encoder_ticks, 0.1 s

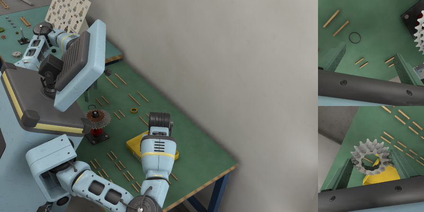R joints 131 69 -75 124 108 -108 7, 391 -321 202, -1 0 -100, -78 62 1, 74. L joints 140 60 -96 135 -75 91 28, 366 239 142, 0 1 -100, -72 -69 0, 92. Torso joints 345. Base. Camera -87 -1011 1192, 43 63 -65, 86 -51 7
3536,2836,1198,3463,3274,820,2130,74,3646,2733,959,3582,1189,3088,2368,92,345,0,0,2048

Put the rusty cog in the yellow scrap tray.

3536,2837,1199,3463,3275,820,2129,63,3679,2615,1007,3574,1270,3089,2513,92,345,0,0,2048
